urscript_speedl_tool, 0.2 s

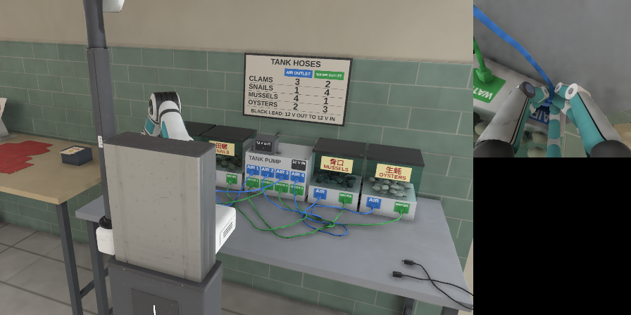R -336 704 1724, 17 89 41, -70 -19 69, 4, tips 0 -13 145, 9 -6 145, 6 3 142, -2 11 144, -13 -12 142. Base. Camera 751, 1 34 94, 100 -2 0

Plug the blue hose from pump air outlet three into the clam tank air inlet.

speedl(in_tool([0.004, 0.007, 0.011, 0.00, 0.00, 0.00]), a=5)
rq_move(255)
set_thumb([0.000, 0.000, 0.000])
set_index([0.000, 0.000, 0.000])
set_middle([0.000, 0.000, 0.000])
set_ring([0.000, 0.000, 0.000])
set_little([0.000, 0.000, 0.000])
set_base([0.002, 0.000, 0.00])
